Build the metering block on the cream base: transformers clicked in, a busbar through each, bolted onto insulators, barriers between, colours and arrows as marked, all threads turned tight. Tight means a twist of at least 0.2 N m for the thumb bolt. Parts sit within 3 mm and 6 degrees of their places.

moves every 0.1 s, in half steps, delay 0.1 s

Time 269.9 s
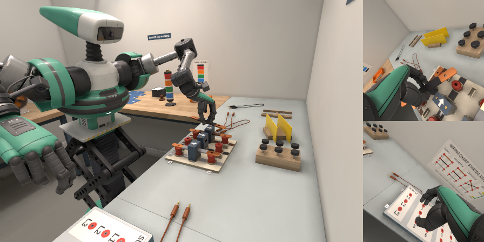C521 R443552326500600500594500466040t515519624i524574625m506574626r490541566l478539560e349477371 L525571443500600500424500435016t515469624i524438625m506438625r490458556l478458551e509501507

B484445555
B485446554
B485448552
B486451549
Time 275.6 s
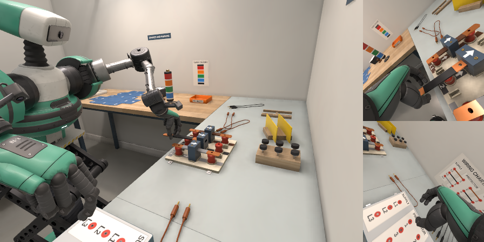C521 R459552310500600500600500503040t515519624i524574625m506574626r490541566l478539560e356477315 L488588451499600500454500411030t515475624i524431625m506431625r490460566l479461559e453508501

L459502522500502500500
L471500514
hold
hold
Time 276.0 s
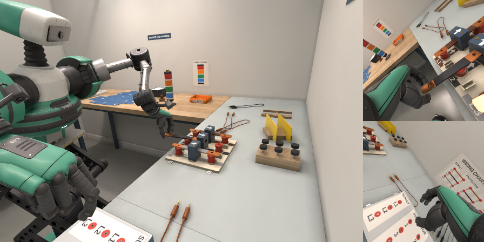C521 R459553310500600500600500503040t515519624i524574625m506574626r490541566l478539560e356477315 L481589455499600500453500412030t515475624i524431625m506431625r490460566l479461560e451508507

L500500500
hold
hold
L501502501501498499500
hold
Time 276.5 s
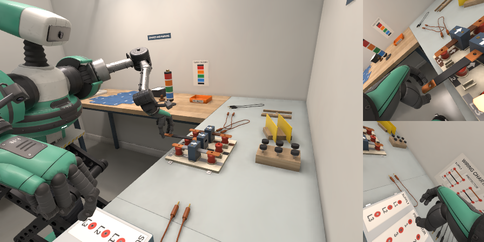C521 R459553310500600500600500503040t515519624i524574625m506574626r490541566l478539560e356477315 L481589455499600500453500412030t515475624i524431625m506431625r490460566l479461560e451508507

L500502500500498500500
hold
hold
hold
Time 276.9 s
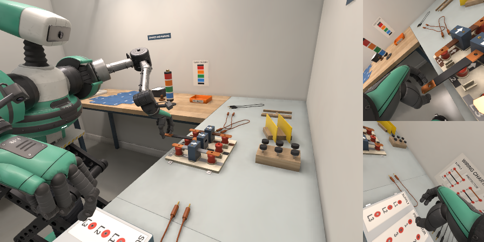C521 R459553310500600500600500503040t515519624i524574625m506574626r490541566l478539560e356477315 L481589455499600500455500411030t515475624i524431625m506431625r490460566l479461560e451508507

Lt500495500i499504500m500505500
hold
Lt500495500i500504500m500505500
Lt500495500i500504500m500505500
Lt500496500i500504500m500504500
